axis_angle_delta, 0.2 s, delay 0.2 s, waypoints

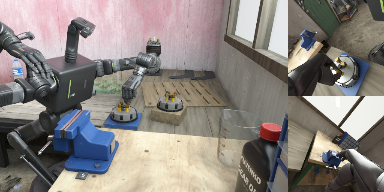R 329 -377 303, 35 0 -94, 94 1 35, 96, tips 15 -12 123, 21 106 124, 4 106 125, -13 107 122, -28 104 102. L 448 21 104, 0 0 -100, 11 99 0, 0, tips 18 -37 124, 16 -58 125, 7 -45 63, -10 -43 56, -22 -42 51. Base. Camera 1056 -906 541, -46 82 -34, 87 50 2

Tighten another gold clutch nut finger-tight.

right position: 0.0 0.0 0.0; rotation: 0.27 0.70 -0.66 0.6
left position: 0.0 0.0 0.0; rotation: 0.01 0.00 -1.00 10.8; thumb: -0.1 -3.4 -1.8; index: 0.7 3.5 -2.0; middle: 0.0 0.0 0.0; ring: 0.0 0.0 0.0; little: 0.1 0.1 0.0
base: 0.0 0.0 0.0
